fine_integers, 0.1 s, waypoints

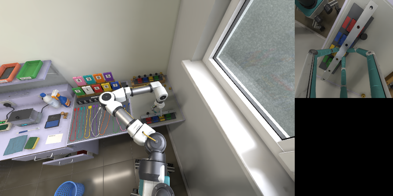R 31 -539 72, -1 3 -100, 35 -94 -3, 28, tips 0 -24 199, 15 9 199, -17 9 198. Base. Head -84 56. Camera 82 -81 996, 6 -55 -83, -99 -11 0
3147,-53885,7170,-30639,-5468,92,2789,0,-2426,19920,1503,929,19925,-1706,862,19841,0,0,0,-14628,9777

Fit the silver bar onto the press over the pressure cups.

3139,-53906,6538,-30641,-5470,100,1249,0,-1162,19605,705,-226,19491,-1376,185,19640,-2,37,2,-14466,9775
